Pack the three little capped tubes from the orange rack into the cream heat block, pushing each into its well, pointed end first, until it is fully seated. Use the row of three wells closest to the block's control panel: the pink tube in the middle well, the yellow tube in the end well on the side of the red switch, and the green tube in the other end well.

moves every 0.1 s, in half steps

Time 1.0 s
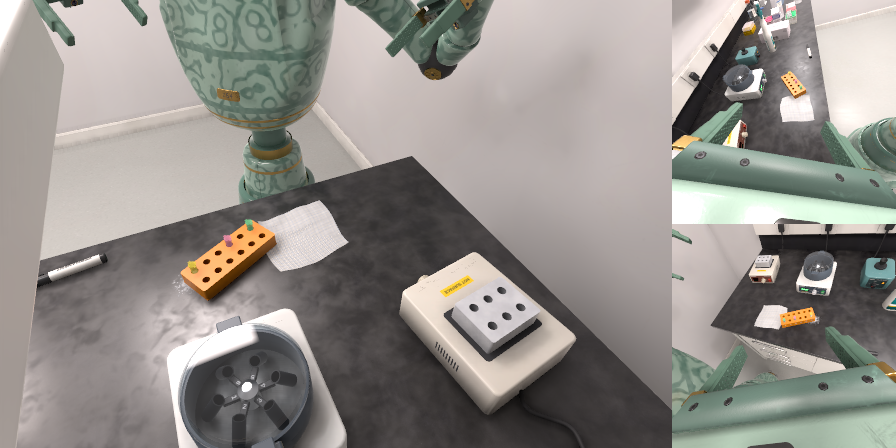C544 R409554416561562450438498422110e322557475 L525562413432552448469543585110e555592481

hold
L497502493502496500500
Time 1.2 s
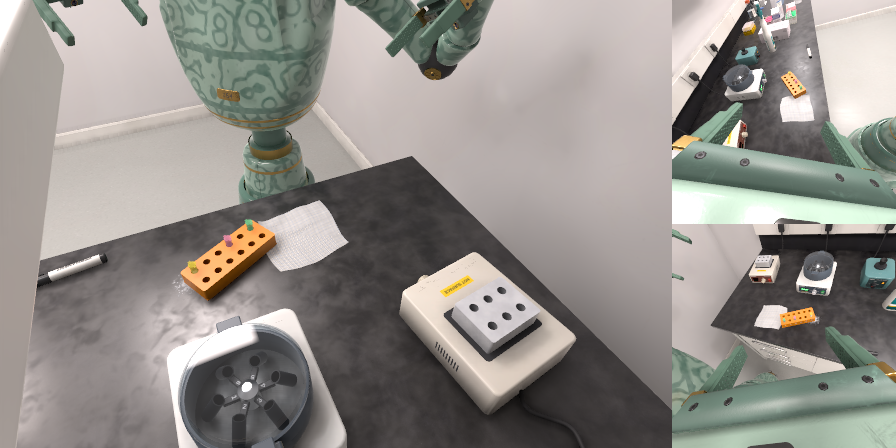C544 R409554416561562450438498422110e322557475 L525562413432552448468543585110e555592481

L493504483504492501500
L488508465508484501500
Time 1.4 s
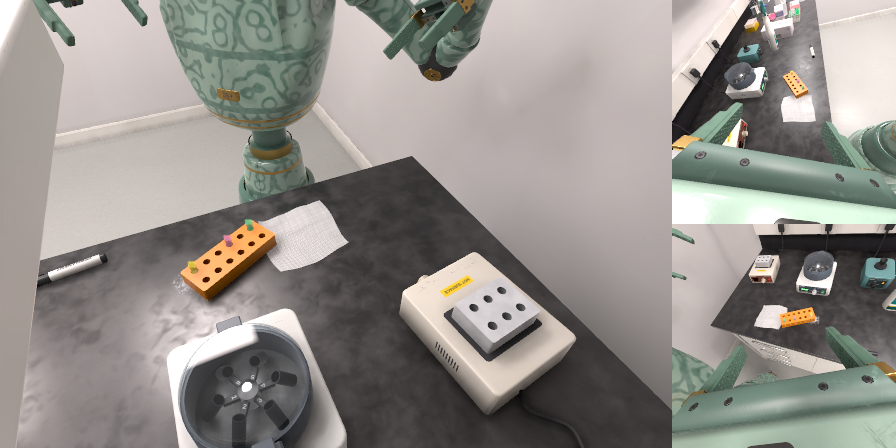C544 R409554416561562450438498422110e323557475 L524563410434553447465541584110e555592480

L482514450512476502500
L480518440513470504500
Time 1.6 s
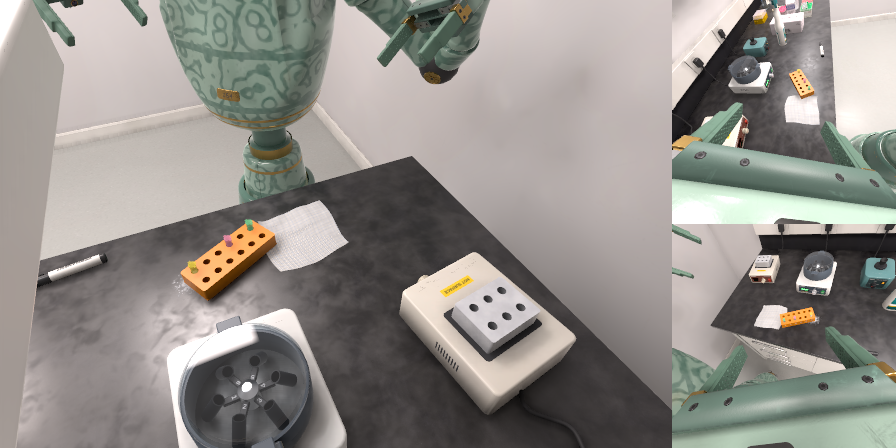C544 R409554416560562450438498422110e323557475 L522564404439555443457537582110e555593477

L478520431513468504500e496508455
L476520429516466503500e499504449
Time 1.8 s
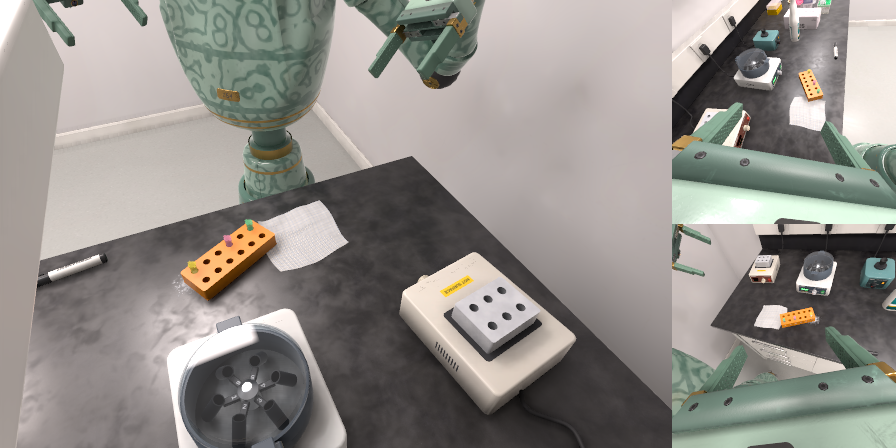C544 R409554416560562450438498422110e323557475 L519567397445557439447531578110e555594472

L476520429516466503500
L476520431515466505500
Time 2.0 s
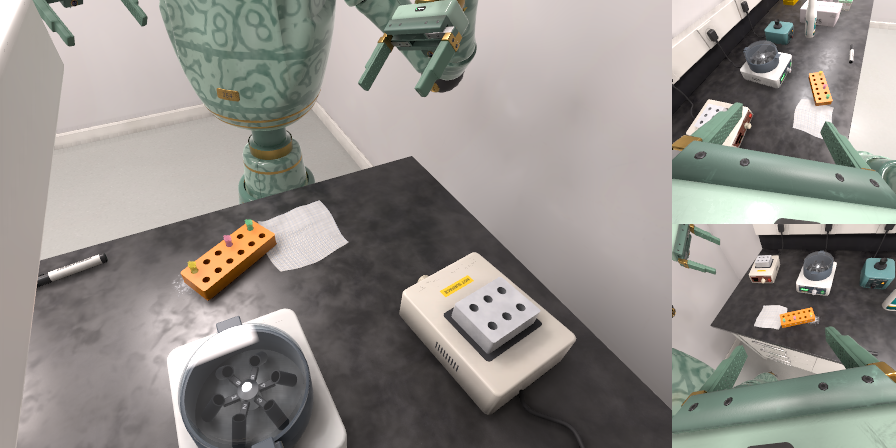C544 R409554416560562450437498422110e323557475 L516569389452561437437526573110e555593467

L473522432515464505500
L469524436516464503500
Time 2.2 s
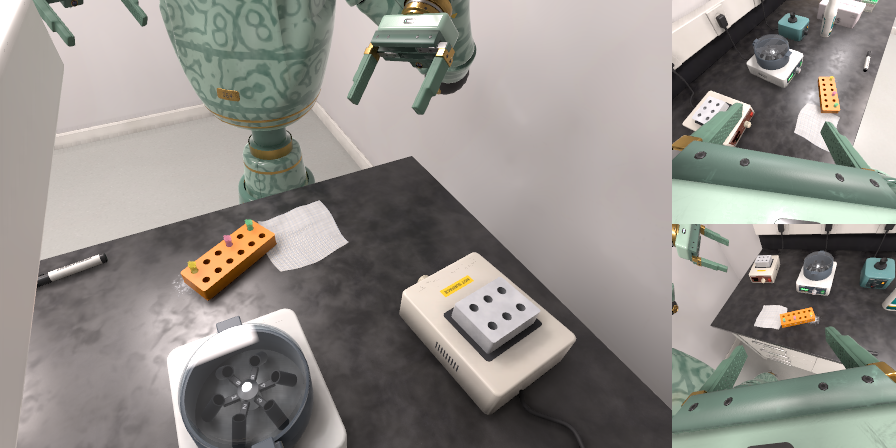C544 R409554416560562450437498422110e323557476 L513571382459564435427520566110e556591461

L466524437516466503500
L462526440516466503500e523458439
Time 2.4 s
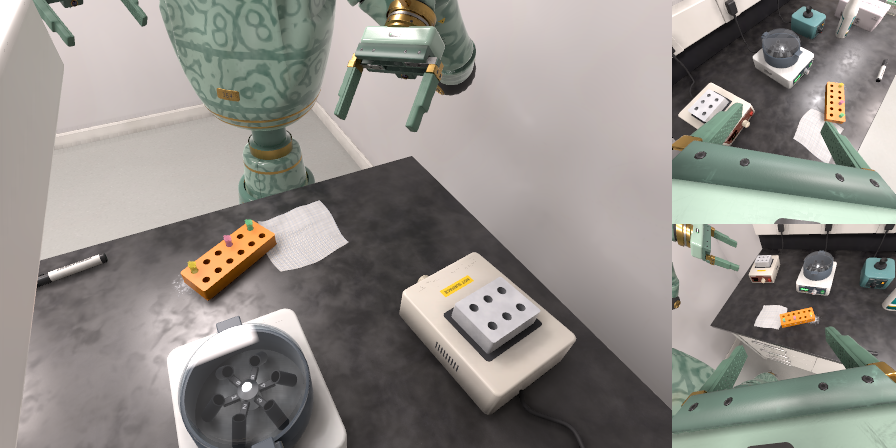C544 R409554416560562450437498422110e323557476 L509574375466567434420516557110e557589454

R500498502 L455528445515466505500e531438438
L449530454515466505500e526428432
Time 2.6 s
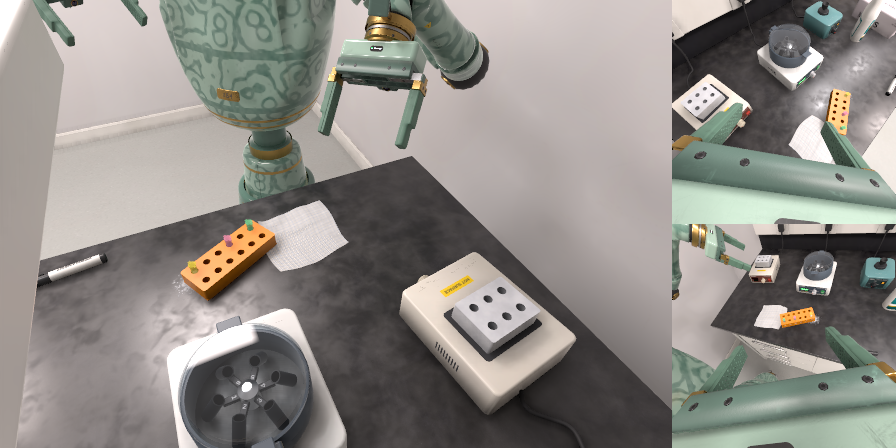C544 R409554416560562450437498422110e323557475 L504577369473571435413511548110e560582447

L444532460513466504500e520416422
L448528471512468502500e516410424
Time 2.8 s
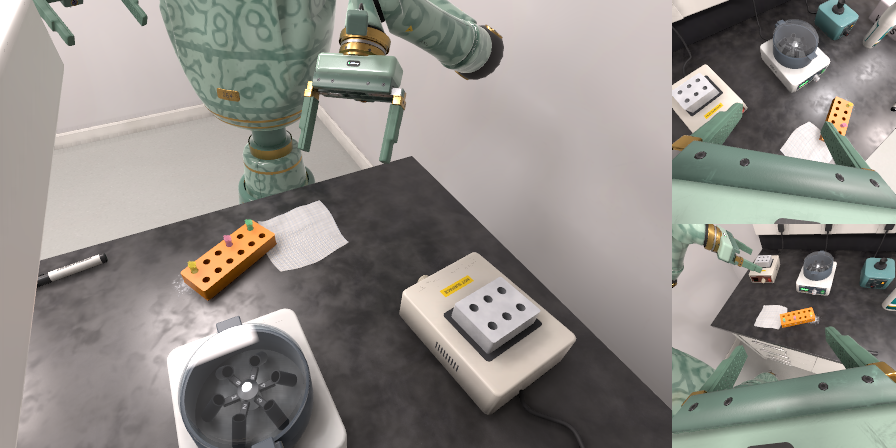C544 R409554416560562450437498422110e322557476 L497581365480574435408508537110e562573439

L456524482511474504500e506414434
L463520489509478504500e496426442
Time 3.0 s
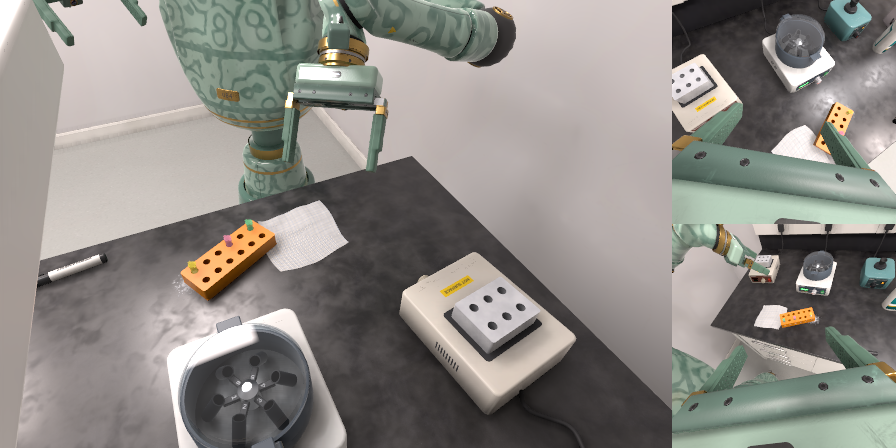C544 R409554416560562450437498422110e322556476 L492583364485576437405506529110e563564431

L468520494509480504460e487438447
L468518496509480504460e481444448
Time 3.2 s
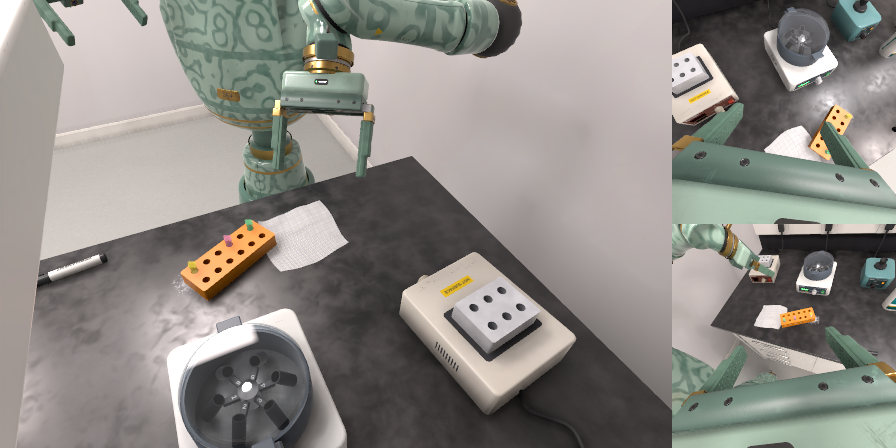C544 R409554416560562450438498422110e322557475 L489585363489578438403504523093e561558426

L466518498509480504460e475450449
L463518502509480504460e470460452
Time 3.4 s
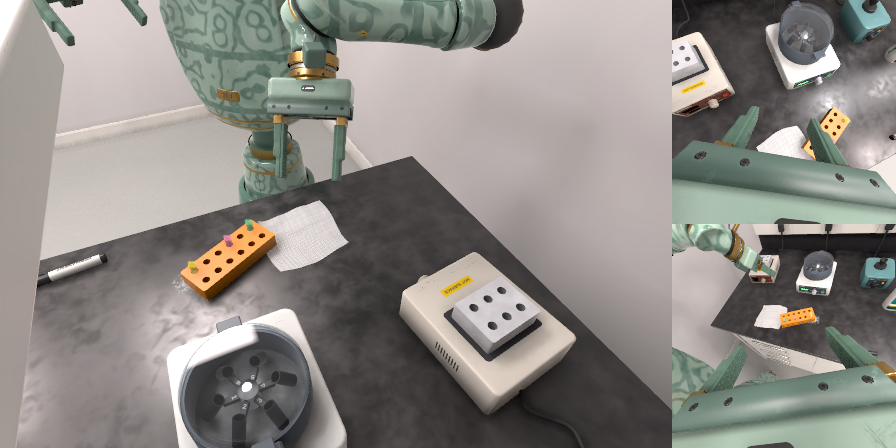C544 R409554416560562450438498422110e322557475 L484587363493580440401503516054e559552420

L456520506511478504460e455464445
L443524510513472504487e440472437
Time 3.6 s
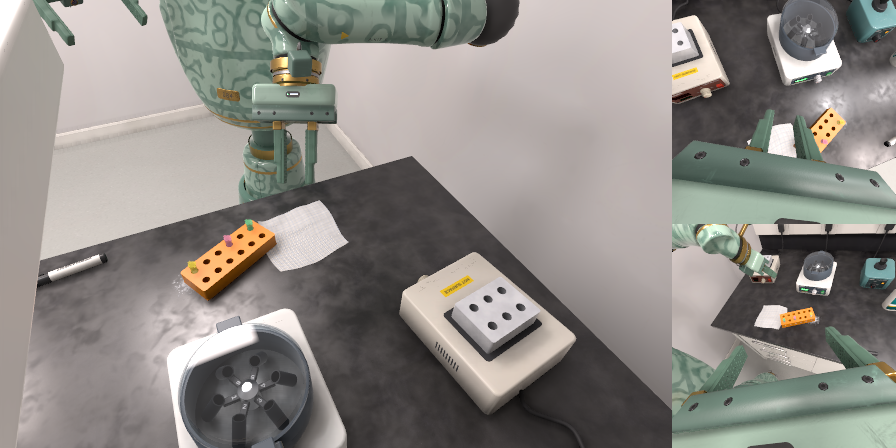C544 R409554416560562450438498422110e322556476 L479589364497582443400501507026e554549414

L434528515516468503500e423480432
L430530518516468503500e417492439
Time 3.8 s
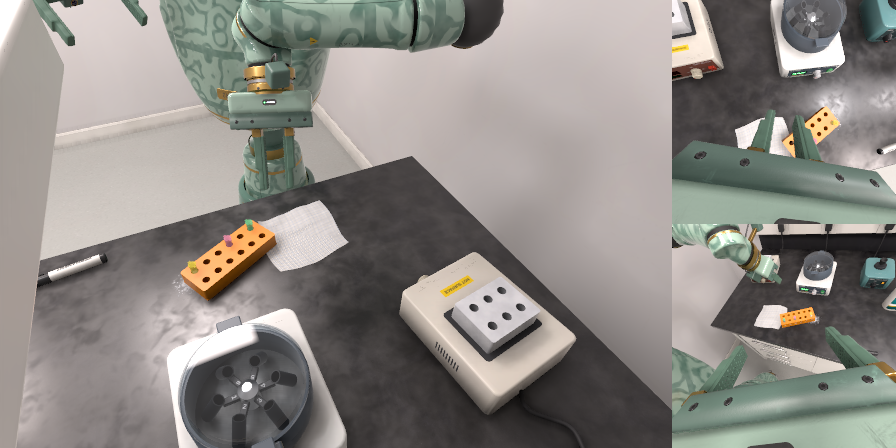C544 R409554416560562450437498422110e322557475 L472592365503585448400500495026e545546407

L432532518515468505500e416498449
L433534521517468505500e418498457
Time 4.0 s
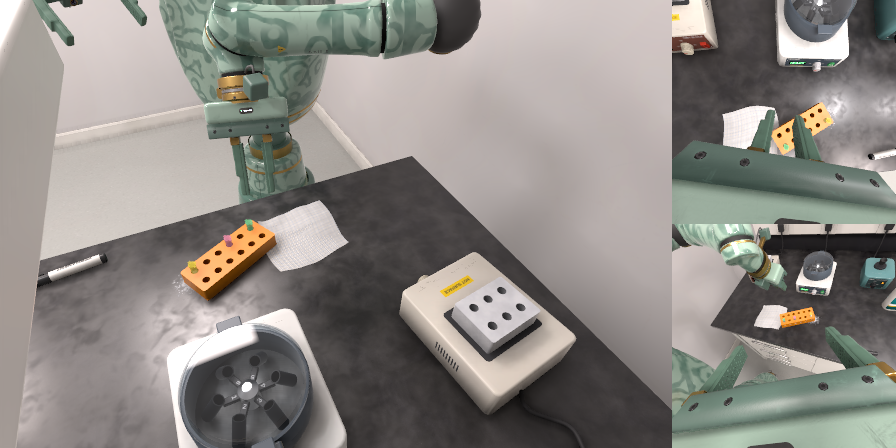C544 R409554416560562450437498422110e322557475 L465596367507588454402499482026e536546401

L438538519517468505500e417494463
L438542517515466505500e420496470
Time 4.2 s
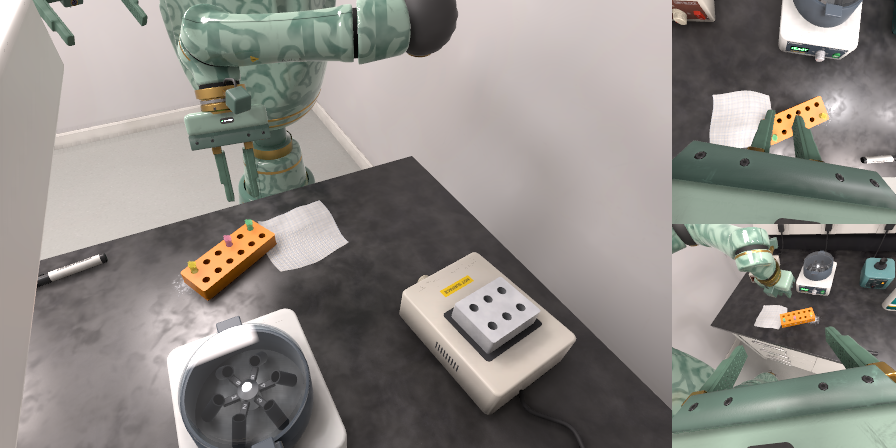C544 R409554416560562450437498422110e322557476 L458601369511591461405499470026e527545397

L446548517513468504500e431500478
L459548513513472504500e446504486
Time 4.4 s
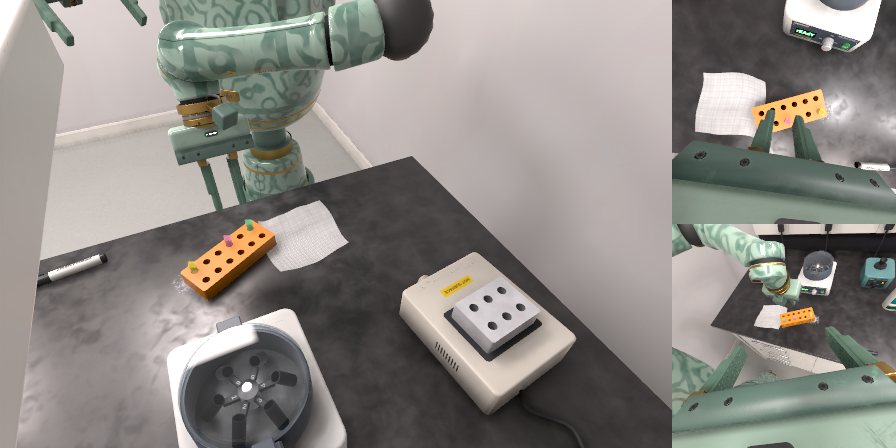C544 R409554416560562450437498422110e322557475 L452606371514593467409499459026e519545395

L474544510509480504500e463502491
L487534506506490503500e478500496
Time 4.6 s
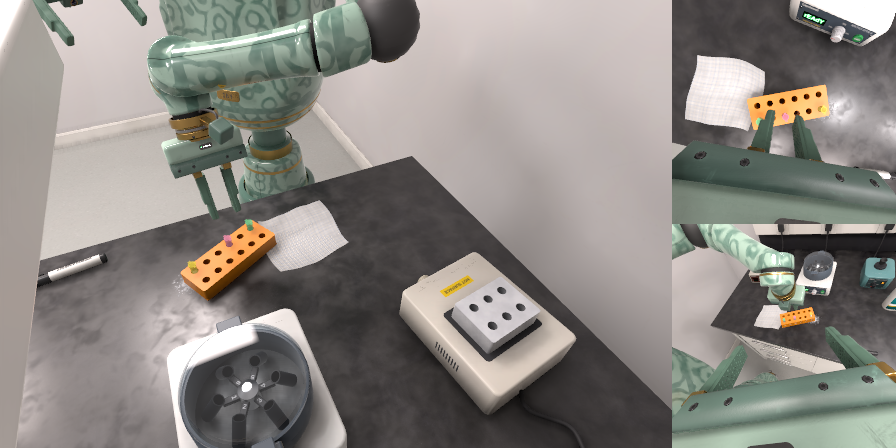C544 R409554416560562450438498422110e322557475 L450611372516594471412500453026e514546394

L496522501e490500498
L500510500
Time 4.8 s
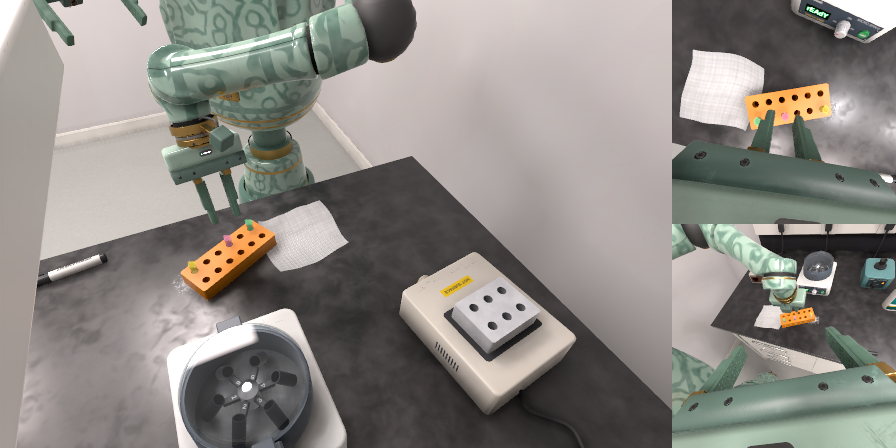C544 R409554416561562450438498422110e322557475 L450613372515595472412500452026e513546393

L502502502500500500500
hold
hold
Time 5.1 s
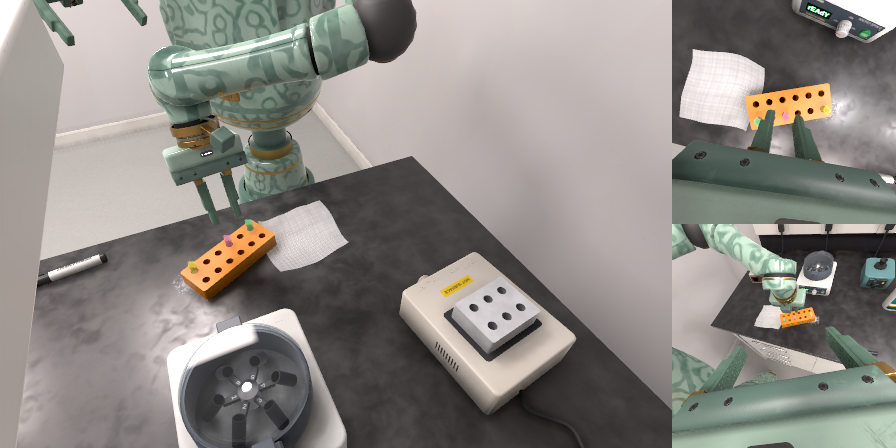C544 R409554416561562450438498422110e322557475 L450613372515595472412500452026e513546393

hold
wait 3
L496512499
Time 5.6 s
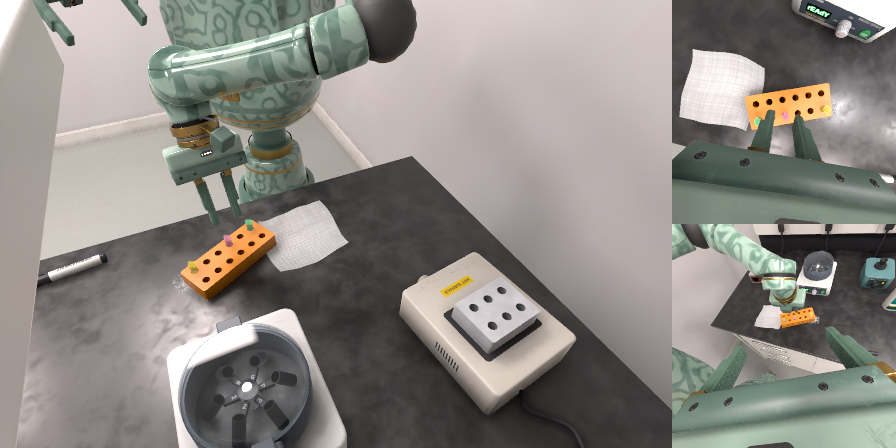C544 R409554416561562450438498422110e322557475 L450613372515595472412500452026e513546393

L494524499
L494536499
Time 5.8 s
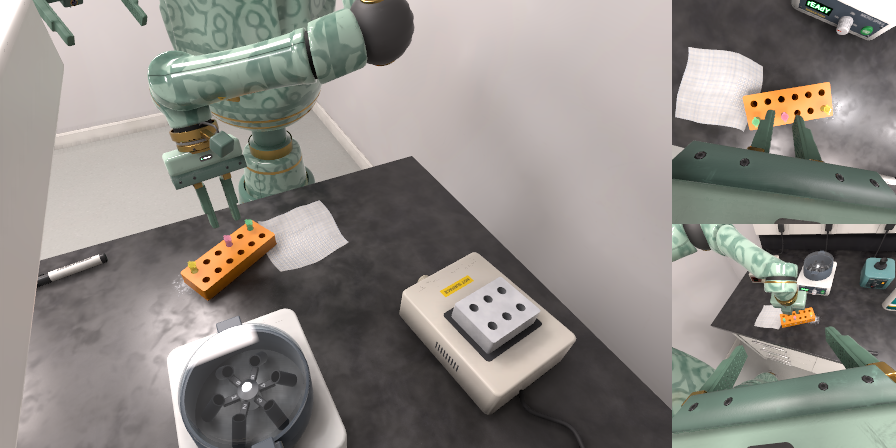C544 R409554416561562450438498422110e322557475 L449615372515595472412500452026e512547393

L494540499
L494538499
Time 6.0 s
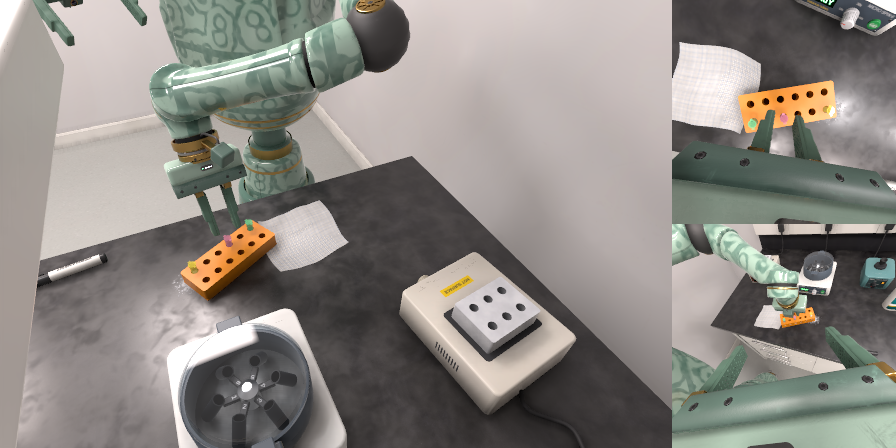C544 R409554416561562450438498422110e322557475 L448620372515595472412500452026e511550394

L496530499e492510501
L500522500e494500499
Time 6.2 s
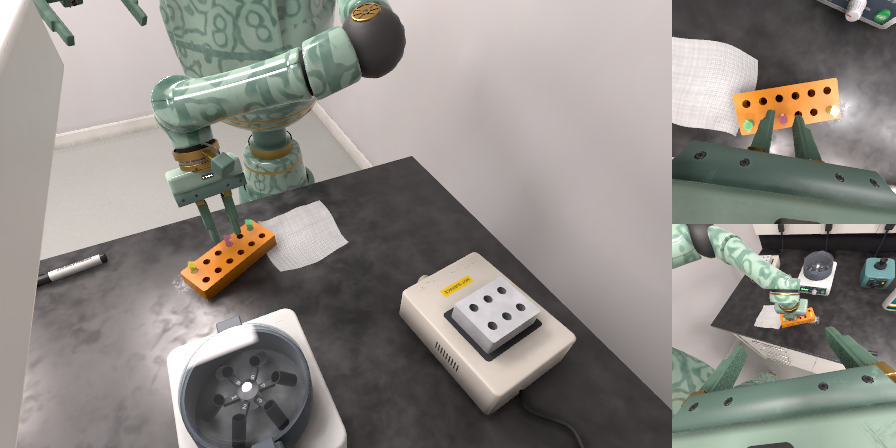C544 R409554416561562450438498422110e322557475 L448623371515595472412500452026e510552394

L502514500e496496499
L500506502
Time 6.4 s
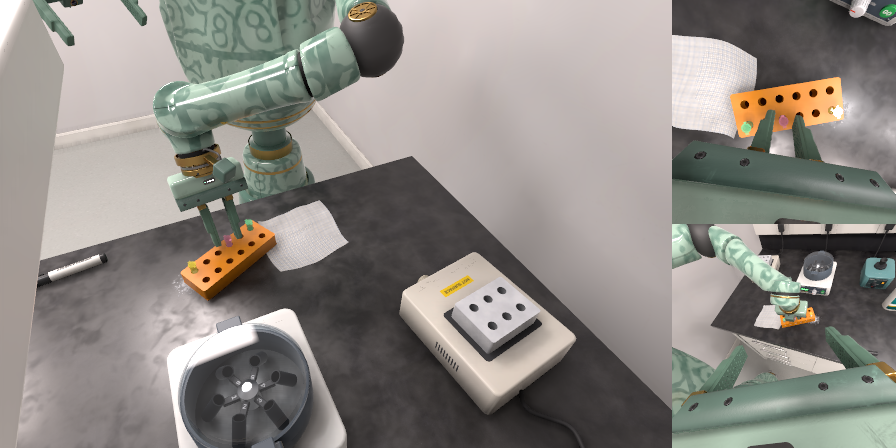C544 R409554416561562450438498422110e322557475 L448625371515595472412500452026e509551394

hold
hold
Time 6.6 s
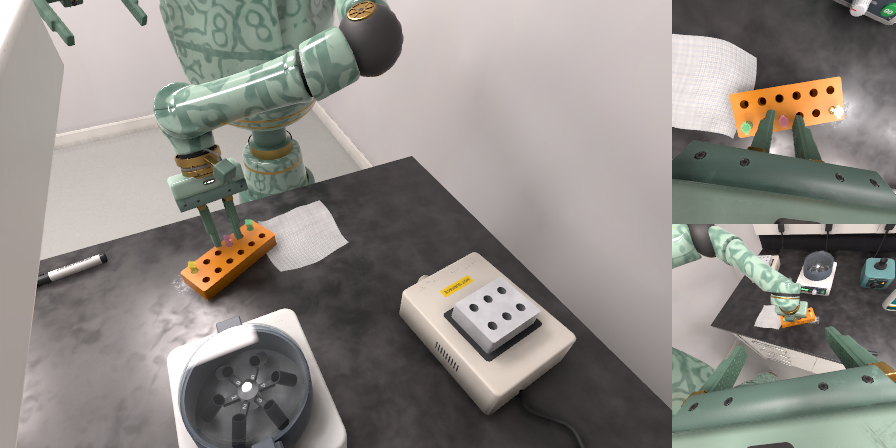C544 R409554416561562450438498422110e322557476 L448625372515595472412500452026e509551394

L500500500500500500482
hold
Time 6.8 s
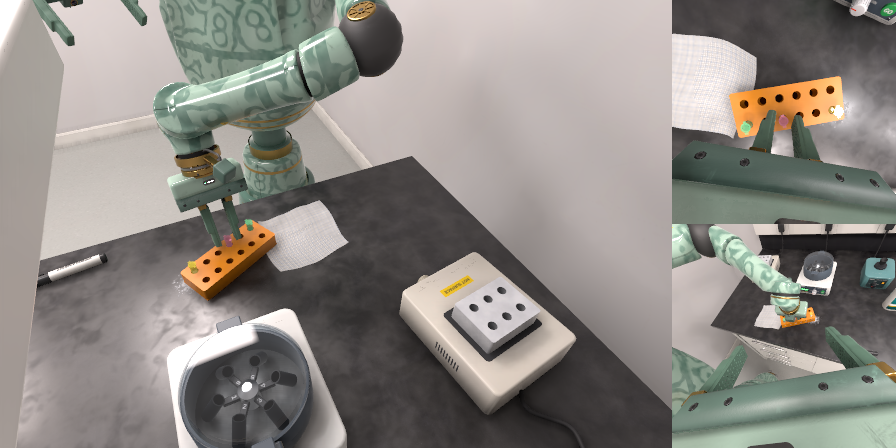C544 R409554416561562450438498422110e322557476 L448625371515595472412500452012e509551394

hold
hold
L502498502500500500496
